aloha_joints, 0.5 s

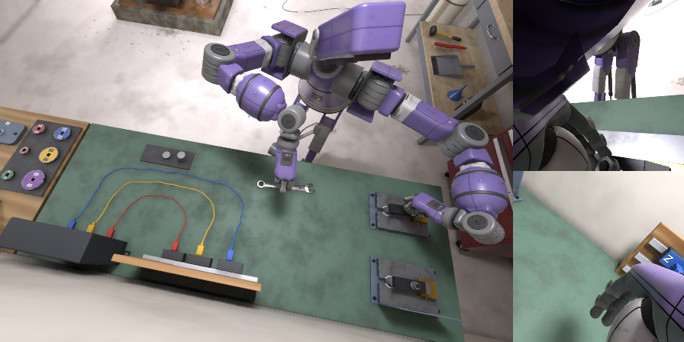R joints 143 20 -95 108 -105 70 -112, 498 71 151, 0 0 -100, 90 43 0, 48, tips 15 15 124, 24 78 126, 6 78 125, -10 40 66. L joints 148 87 -112 76 121 -117 -122, 333 506 88, 0 0 -100, 48 88 0, 10, tips 15 -32 124, 24 -59 125, 6 -55 123, -10 -43 56. Torso joints 348. Base. Camera 814 117 878, -36 -18 -91, -52 85 4
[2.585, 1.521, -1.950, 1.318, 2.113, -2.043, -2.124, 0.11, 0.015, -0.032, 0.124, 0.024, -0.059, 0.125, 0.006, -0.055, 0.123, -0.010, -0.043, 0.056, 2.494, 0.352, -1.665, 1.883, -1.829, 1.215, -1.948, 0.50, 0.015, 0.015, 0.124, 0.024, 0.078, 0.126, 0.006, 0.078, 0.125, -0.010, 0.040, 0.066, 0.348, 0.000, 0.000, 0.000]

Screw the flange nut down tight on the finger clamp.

[2.982, 1.473, -2.434, 1.328, 2.120, -2.032, -2.266, 0.00, 0.017, -0.046, 0.120, 0.022, -0.051, 0.122, 0.006, -0.054, 0.124, -0.010, -0.042, 0.056, 2.473, 0.351, -1.663, 1.883, -1.845, 1.217, -1.946, 0.50, 0.015, 0.014, 0.124, 0.025, 0.078, 0.126, 0.006, 0.078, 0.125, -0.010, 0.040, 0.065, 0.353, 0.000, 0.000, 0.000]
